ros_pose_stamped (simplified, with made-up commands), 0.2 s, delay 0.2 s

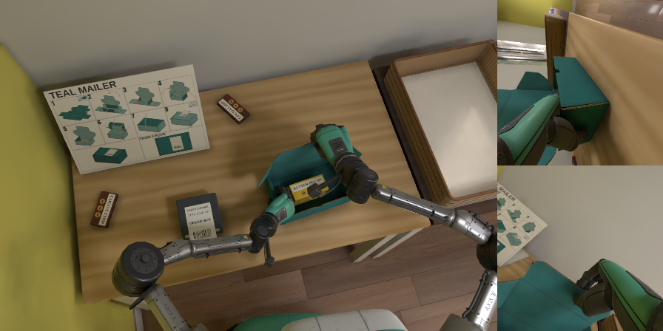R 609 -28 1081, 43 13 -89, 85 28 45, 0, tips 15 38 123, 21 51 125, 4 52 125, -12 51 122, -28 54 110. L 529 71 839, 67 21 -72, -29 96 0, 4, tips 15 -36 124, 20 -55 125, 4 -55 125, -14 -56 122, -28 -55 109. Base. Camera 134 163 2121, 37 -1 -93, -3 -100 0
right_pose: {position: {x: 0.6094, y: -0.0283, z: 1.0806}, orientation: {x: 0.573, y: 0.787, z: 0.182, w: 0.140}}
right_gripper: {position: 0.0000}
right_thumb: {thumb_x: 0.0153, thumb_y: 0.0379, thumb_z: 0.1235}
right_index: {index_x: 0.0207, index_y: 0.0509, index_z: 0.1248}
right_middle: {middle_x: 0.0043, middle_y: 0.0516, middle_z: 0.1247}
right_ring: {ring_x: -0.0125, ring_y: 0.0513, ring_z: 0.1224}
right_little: {little_x: -0.0279, little_y: 0.0542, little_z: 0.1099}
left_pose: {position: {x: 0.5295, y: 0.0711, z: 0.8385}, orientation: {x: -0.136, y: 0.917, z: 0.057, w: 0.371}}
left_gripper: {position: 0.0038}
left_thumb: {thumb_x: 0.0148, thumb_y: -0.0364, thumb_z: 0.1240}
left_index: {index_x: 0.0201, index_y: -0.0549, index_z: 0.1250}
left_middle: {middle_x: 0.0042, middle_y: -0.0555, middle_z: 0.1245}
left_ring: {ring_x: -0.0135, ring_y: -0.0561, ring_z: 0.1222}
left_little: {little_x: -0.0280, little_y: -0.0551, little_z: 0.1088}
base: {forward: 0.0000, left: 0.0000, turn_left: 0.000}

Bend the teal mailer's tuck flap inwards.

right_pose: {position: {x: 0.5937, y: -0.0335, z: 1.0685}, orientation: {x: 0.547, y: 0.743, z: 0.310, w: 0.228}}
right_thumb: {thumb_x: 0.0172, thumb_y: 0.0557, thumb_z: 0.1165}
right_index: {index_x: 0.0197, index_y: 0.0420, index_z: 0.1207}
right_middle: {middle_x: 0.0040, middle_y: 0.0477, middle_z: 0.1225}
right_ring: {ring_x: -0.0117, ring_y: 0.0462, ring_z: 0.1205}
right_little: {little_x: -0.0269, little_y: 0.0502, little_z: 0.1089}
left_pose: {position: {x: 0.5289, y: 0.0717, z: 0.8309}, orientation: {x: -0.137, y: 0.918, z: 0.057, w: 0.369}}
left_gripper: {position: 0.0000}
left_thumb: {thumb_x: 0.0226, thumb_y: -0.0642, thumb_z: 0.1120}
left_index: {index_x: 0.0201, index_y: -0.0423, index_z: 0.1195}
left_middle: {middle_x: 0.0040, middle_y: -0.0491, middle_z: 0.1217}
left_ring: {ring_x: -0.0133, ring_y: -0.0548, ring_z: 0.1218}
left_little: {little_x: -0.0269, little_y: -0.0532, little_z: 0.1082}
base: {forward: -0.0002, left: -0.0001, turn_left: 0.000}
